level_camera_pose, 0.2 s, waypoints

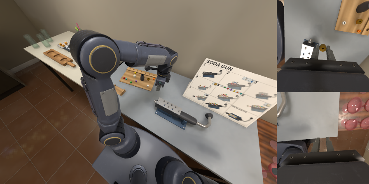R 512 437 -49, 0 100 0, 84 0 -54, 20. L 131 470 373, 0 100 0, 31 0 95, 24. Base. Head 33 54. Camera 619, 0 81 58, 100 0 0
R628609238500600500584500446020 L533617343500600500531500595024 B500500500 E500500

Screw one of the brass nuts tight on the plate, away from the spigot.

L547614324500600500501500600000 B500500499 E498500
